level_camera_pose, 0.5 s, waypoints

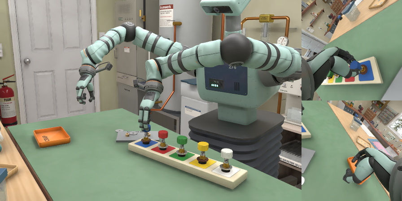R -242 282 1115, 16 98 -8, -43 0 -90, 14, tips 15 20 90, 14 58 91, 5 36 63. L -14 316 951, 1 100 0, 25 0 97, 22, tips 14 -22 105, 20 -57 105, 5 -56 105. Base. Camera 1263, 0 23 97, 100 0 0
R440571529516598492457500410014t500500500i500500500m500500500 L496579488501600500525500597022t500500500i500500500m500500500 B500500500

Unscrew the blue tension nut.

R440570529516598492457500410014 L497579488501600500511500599028t500503500i500497500m500496501
